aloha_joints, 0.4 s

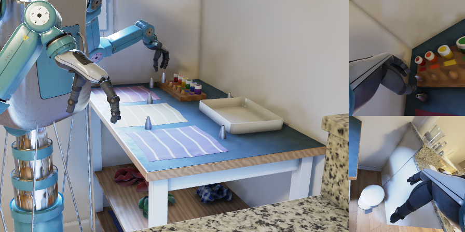R joints 24 31 -8 142 28 -114 31, 401 -250 215, 0 0 -100, 100 0 0, 96, tips 15 -12 123, 21 106 124, 4 106 125. L joints -22 31 76 89 20 -68 14, 76 790 95, -9 12 -99, -20 -97 -10, 37, tips 15 -21 124, 22 -73 125, 4 -73 126. Torso joints 336. Base. Camera 928 -1029 508, -37 88 -31, 92 40 2
[-0.388, 0.533, 1.327, 1.549, 0.344, -1.181, 0.253, 0.38, 0.015, -0.021, 0.124, 0.022, -0.073, 0.125, 0.004, -0.073, 0.126, 0.425, 0.534, -0.137, 2.486, 0.497, -1.998, 0.548, 1.00, 0.015, -0.012, 0.123, 0.021, 0.106, 0.124, 0.004, 0.106, 0.125, 0.336, 0.000, 0.000, 0.000]

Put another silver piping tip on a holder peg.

[-0.301, 0.507, 1.322, 1.595, 0.133, -1.306, 0.488, 0.40, 0.016, -0.020, 0.124, 0.022, -0.074, 0.125, 0.004, -0.073, 0.126, 0.424, 0.534, -0.136, 2.486, 0.497, -1.997, 0.548, 1.00, 0.015, -0.012, 0.123, 0.021, 0.106, 0.124, 0.004, 0.106, 0.125, 0.336, 0.000, 0.000, 0.000]
